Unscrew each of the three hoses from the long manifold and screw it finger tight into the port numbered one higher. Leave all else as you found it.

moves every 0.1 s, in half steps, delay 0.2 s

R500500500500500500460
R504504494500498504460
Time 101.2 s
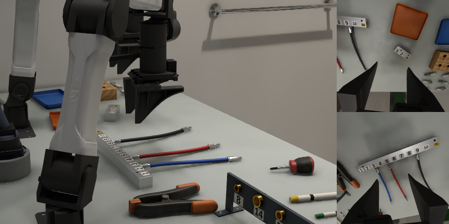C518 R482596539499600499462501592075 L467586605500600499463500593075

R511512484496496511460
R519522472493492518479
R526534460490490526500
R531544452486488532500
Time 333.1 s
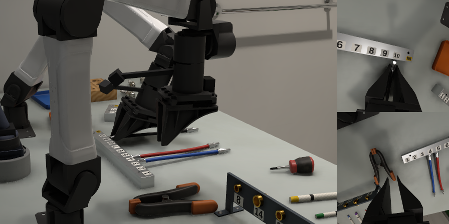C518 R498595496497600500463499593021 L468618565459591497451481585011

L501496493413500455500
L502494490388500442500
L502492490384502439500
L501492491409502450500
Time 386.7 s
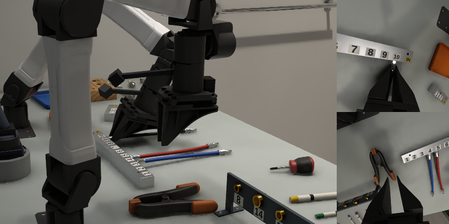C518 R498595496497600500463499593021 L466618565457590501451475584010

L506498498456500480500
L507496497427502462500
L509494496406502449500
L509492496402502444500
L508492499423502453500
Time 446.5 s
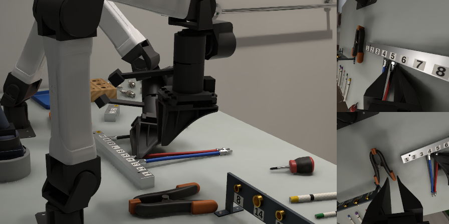C518 R498595496497600500463499593021 L484617534507567426463571561019

hold
hold
hold
L497504499503500503500
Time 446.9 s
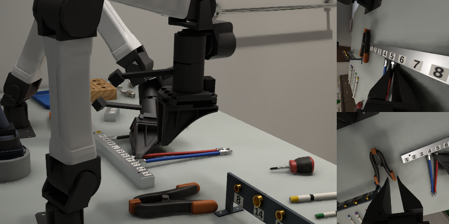C518 R498595496497600500463499593021 L484617534510560421467577555010

L497514497512500508500
L497518497535500520500
L493518499560500533500
L492518501579500542500
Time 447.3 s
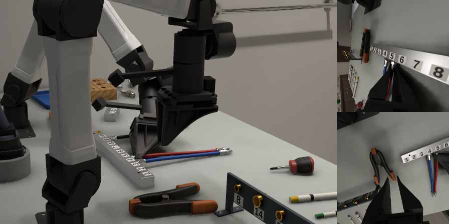C518 R498595496497600500463499593021 L484617534509562422467576556010

L490516502588500547500
L490514502589500549500
L491512504584500549500
L490510502564500538500
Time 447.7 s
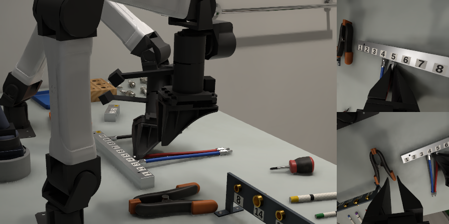C518 R498595496497600500463499593021 L484618534494586450455543578010

L492508501542500526510
L496496500517498510509
L500484500496498500500
L503486497469500483500
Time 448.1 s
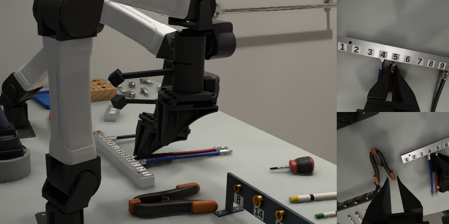C518 R498595496497600500463499593021 L483618534474595486450499587020

L500486496443500468500
L501486502425500456500
L505484502416498451500
L505486502413500450500
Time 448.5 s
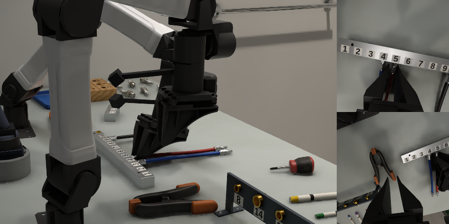C518 R498595496497600500463499593021 L483618534479594474450512586019

L501486502420500456500
L497488503437502466500
L495490504460502478487
L496498502484502489500
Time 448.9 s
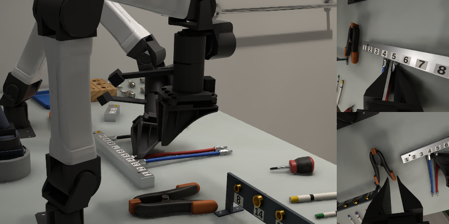C518 R498595496497600500463499593021 L484617534503574432460563566019

L496508500504500500500
L494514501532500514500
L492514501558500529500
L490514502581500541500
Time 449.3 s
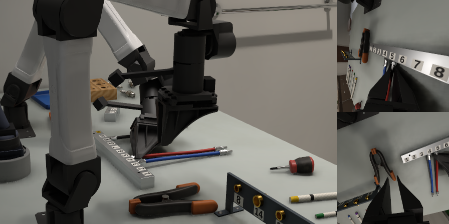C518 R498595496497600500463499593021 L484617534508562422466575556010

L491514504588500547500
L491514504589500551500
L491512504584500549500
L491510504564500538500
